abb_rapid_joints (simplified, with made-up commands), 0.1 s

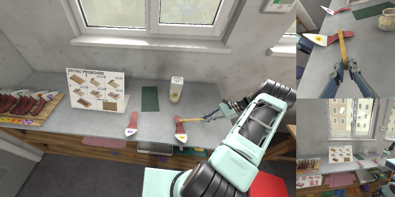R joints 40 74 -1 63 31 84 25, 470 -192 50, -10 75 -65, 99 15 1, 13. Torso joints 408. Base. Head 6 49. Camera -2 143 762, 66 7 -75, 10 -99 0
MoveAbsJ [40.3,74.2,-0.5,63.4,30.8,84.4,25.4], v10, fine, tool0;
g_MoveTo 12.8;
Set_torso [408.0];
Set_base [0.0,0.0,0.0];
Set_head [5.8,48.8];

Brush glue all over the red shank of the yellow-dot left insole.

MoveAbsJ [49.2,69.2,3.3,79.9,33.1,73.0,5.5], v800, fine, tool0;
g_MoveTo 9.1;
Set_base [0.0,0.1,0.0];
Set_head [5.6,48.7];
